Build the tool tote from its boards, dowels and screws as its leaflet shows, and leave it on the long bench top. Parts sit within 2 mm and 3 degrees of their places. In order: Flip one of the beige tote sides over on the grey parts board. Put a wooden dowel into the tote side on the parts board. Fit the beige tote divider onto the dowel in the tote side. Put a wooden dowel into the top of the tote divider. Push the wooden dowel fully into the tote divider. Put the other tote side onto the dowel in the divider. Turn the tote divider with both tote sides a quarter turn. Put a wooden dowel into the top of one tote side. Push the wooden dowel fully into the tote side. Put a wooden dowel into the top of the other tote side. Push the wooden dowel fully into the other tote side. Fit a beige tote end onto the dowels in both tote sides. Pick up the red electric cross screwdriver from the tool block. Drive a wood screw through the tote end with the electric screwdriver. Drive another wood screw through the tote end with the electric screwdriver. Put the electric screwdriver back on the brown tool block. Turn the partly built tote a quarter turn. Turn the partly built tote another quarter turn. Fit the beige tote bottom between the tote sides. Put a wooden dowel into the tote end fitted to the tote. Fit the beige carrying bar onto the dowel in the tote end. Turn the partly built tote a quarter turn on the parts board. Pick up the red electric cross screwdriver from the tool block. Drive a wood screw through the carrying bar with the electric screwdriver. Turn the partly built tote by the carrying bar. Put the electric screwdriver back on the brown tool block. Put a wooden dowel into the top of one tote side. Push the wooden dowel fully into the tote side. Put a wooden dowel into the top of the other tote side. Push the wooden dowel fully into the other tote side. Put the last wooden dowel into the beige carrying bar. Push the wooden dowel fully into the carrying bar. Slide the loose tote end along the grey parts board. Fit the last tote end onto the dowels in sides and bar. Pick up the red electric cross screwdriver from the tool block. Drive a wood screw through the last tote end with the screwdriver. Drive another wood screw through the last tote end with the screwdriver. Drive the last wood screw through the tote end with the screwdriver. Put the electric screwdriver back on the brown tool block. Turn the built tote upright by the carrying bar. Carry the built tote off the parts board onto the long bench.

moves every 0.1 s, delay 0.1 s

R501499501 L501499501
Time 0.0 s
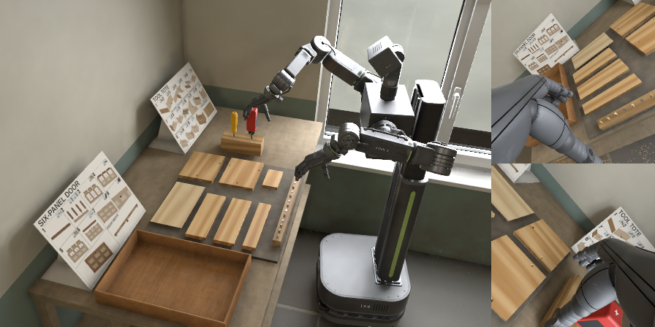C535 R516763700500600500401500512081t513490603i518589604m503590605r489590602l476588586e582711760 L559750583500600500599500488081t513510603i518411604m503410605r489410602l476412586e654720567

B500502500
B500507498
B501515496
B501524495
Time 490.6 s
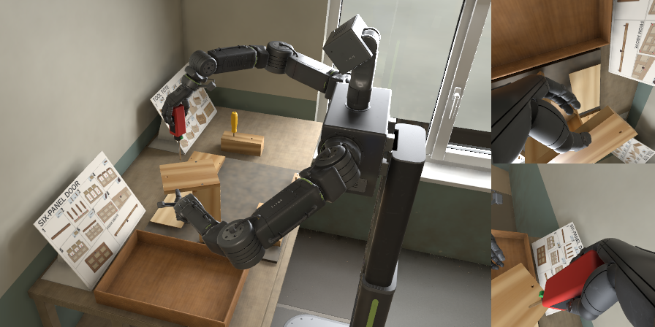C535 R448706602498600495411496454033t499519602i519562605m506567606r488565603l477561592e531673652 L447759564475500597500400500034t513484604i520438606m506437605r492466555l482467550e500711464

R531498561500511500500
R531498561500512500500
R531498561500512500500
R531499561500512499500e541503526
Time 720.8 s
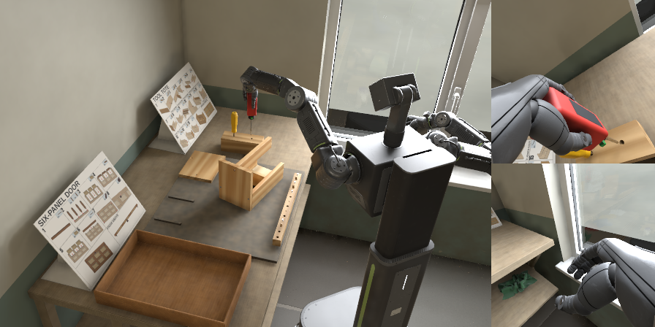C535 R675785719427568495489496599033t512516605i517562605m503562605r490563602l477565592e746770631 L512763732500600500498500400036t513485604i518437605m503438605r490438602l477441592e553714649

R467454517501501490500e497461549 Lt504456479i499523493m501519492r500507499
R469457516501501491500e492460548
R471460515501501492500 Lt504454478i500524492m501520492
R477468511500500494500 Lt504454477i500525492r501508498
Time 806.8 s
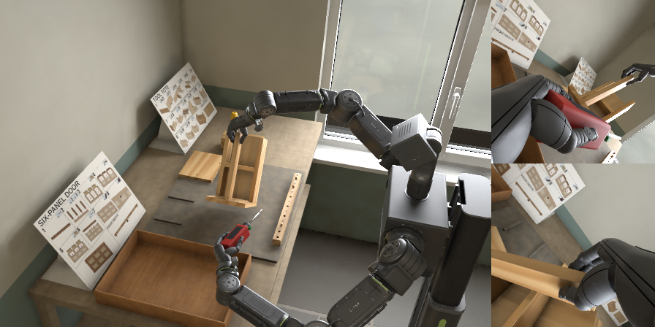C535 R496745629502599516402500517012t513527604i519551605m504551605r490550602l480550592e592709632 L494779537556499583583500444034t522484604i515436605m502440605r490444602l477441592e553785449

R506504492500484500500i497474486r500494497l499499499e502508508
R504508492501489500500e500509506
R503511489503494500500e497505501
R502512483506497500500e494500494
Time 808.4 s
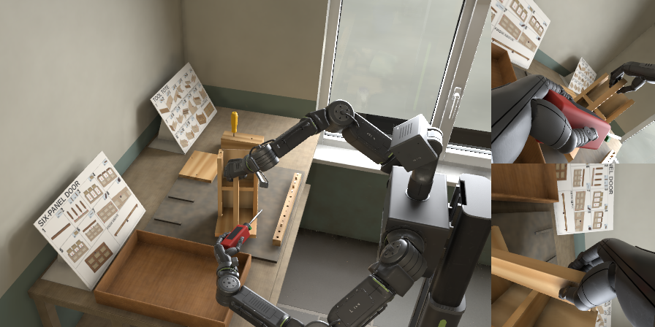C535 R494759591502579561400506496011t513527604i519551605m504551605r489550601l479549591e578705606 L494779537556499583583501444034t522484604i515436605m502440605r490444602l477441592e552785449

R500509484507500499500e490508478
R501509486507500499500 Lt499456479i501524493
R501506490
R501504493504499500500
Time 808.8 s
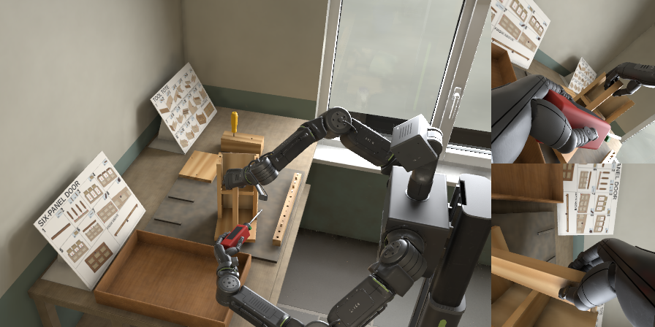C535 R494763584503572569400507497011t514527604i519551605m504551605r489549601l479549591e575707598 L494779537556499583583501444034t523484604i515436605m502440605r490444602l477441592e552785449

Rt501543472i497473485r501495498l501499500e495507498
hold
R502499501
hold
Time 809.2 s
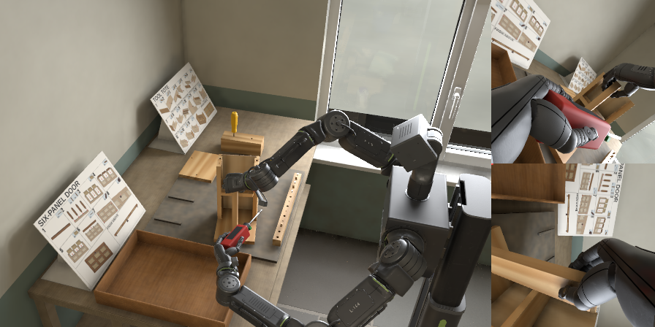C535 R493764583503570572400507497011t514527604i518551605m504551605r490549601l479549591e574709596 L494779537556499583583501444034t523484604i515436605m502440605r490444602l477441592e552785449

hold
R502497500500500500500
hold
hold
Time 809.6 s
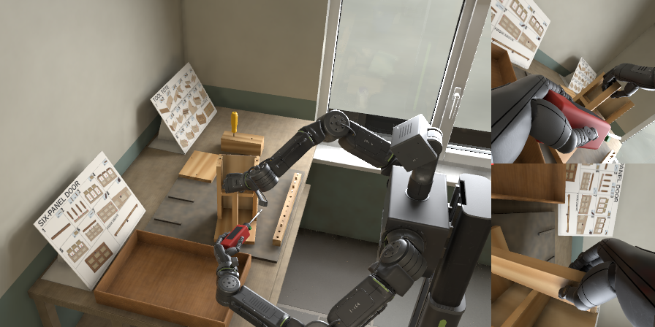C535 R493764582503570572400507497011t514527604i518551605m504551605r490549601l479549591e574709596 L494779537556499583583501444034t523484604i515436605m502440605r490444602l477441592e552785449

hold
R502497500
Ri498472485l499500500
hold
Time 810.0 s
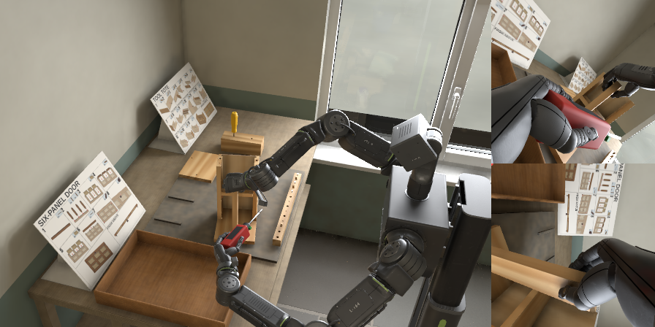C535 R493764583503570572400507497011t514527604i518551605m504551605r490549601l479549591e574709596 L494779537556499583583501444034t523484604i515436605m502440605r490444602l477441592e552785449

hold
R502500500t500533483i499479490m500491496r501497499
Rt499510497i500494498m500497499r500499500
R502500501500500500500t500499500i500501500m500501500r500501500l500501500
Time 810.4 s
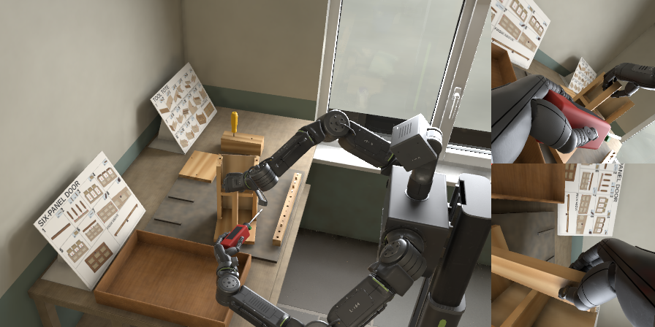C535 R493764582503570572400507497012t514527604i517552605m504551605r490550602l478549591e574709596 L494779537556499583583501444034t523484604i515436605m502440605r490444602l477441592e552785449

Rt499499500i500501500m500501500r500501500l500502500
R502499502t499499500i500502500m500502500r500502500l500503500
Rt499499500i500502500m500502500r500503500l500503500
Rt499494500i500506500m500506500r500506500l500506500
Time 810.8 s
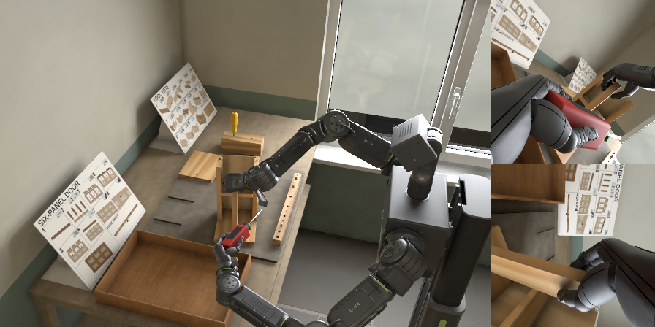C535 R493764582503570572400507497017t514524605i518554606m504553605r490552602l478552591e574709596 L494779537556499583583501444034t523484604i515436605m502440605r490444602l477441592e552785449

Rt499489500i500510500m500511500r500511500l500511501
Rt499491500i500508500m500509500l499511501
Rt499496500r500506500l499508500
hold
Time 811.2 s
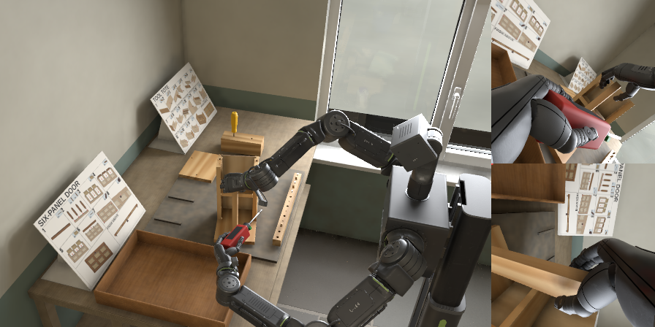C535 R493764582503570572400507497035t513516605i518563606m504562605r490561602l478562592e574709596 L494779537556499583583501444034t523484604i515436605m502440605r490444602l477441592e552785449

hold
Rr499501500
R502498499
R502496496
R501492491e497505496
R501487487e495508496
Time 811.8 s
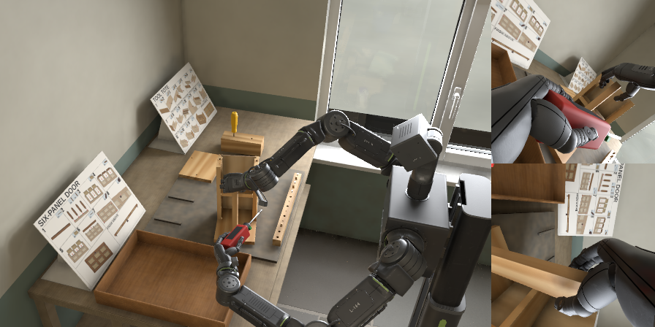C535 R493764582503570572400507497037t512515605i518564606m504564605r489564602l477565592e573709596 L494779537556499583583501444034t523484604i515436605m502440605r490444602l477441592e552785449

R501484485e494510496
R501484485e495508494
R502487488e497504492
R502490492e499500492
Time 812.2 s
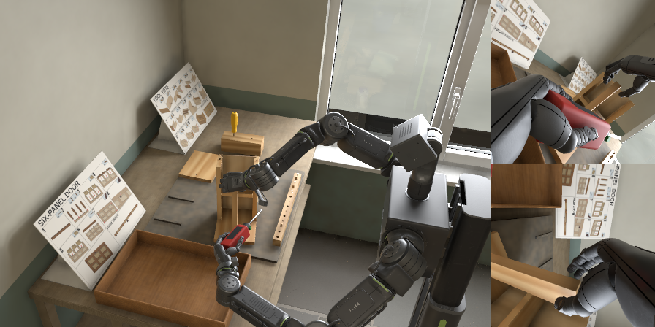C535 R493759577503570572400507497037t512515605i518564606m504564605r489564602l477565592e572711595 L494779537556499583583501444034t523484604i515436605m502440605r490444602l477441592e552785449

R502494496500500500500
hold
hold
hold
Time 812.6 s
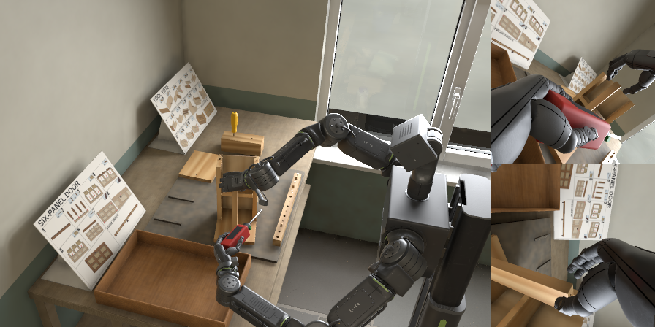C535 R493757575503570572400508497037t512515605i518564606m504564605r489564602l477565592e572710593 L494779537556499583583501444034t523484604i515436605m502440605r490444602l477441592e552785449

hold
R502499501
hold
R501499502
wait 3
R502498501 L502497500
R504492502499500500500 L502492497
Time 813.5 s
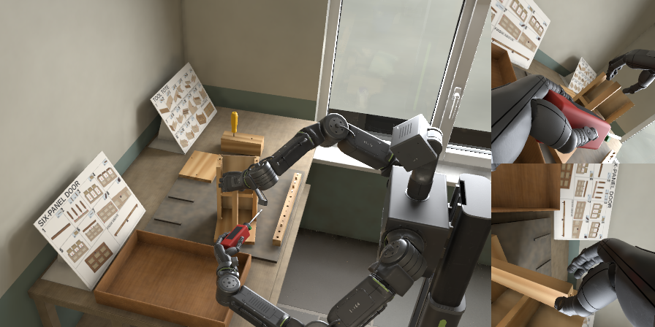C535 R493757575503570572400508497037t512515605i518564606m504564605r489564602l477565592e572710593 L494779537556499583583501444034t523484604i515436605m502440605r490444602l477441592e552785449

R506484505498499500500 L501484493
R509471508497499500500e512481506 L501471486
R513460512495499500500e520470507 L501460479
R519454518492499500500e530460511 L501449473
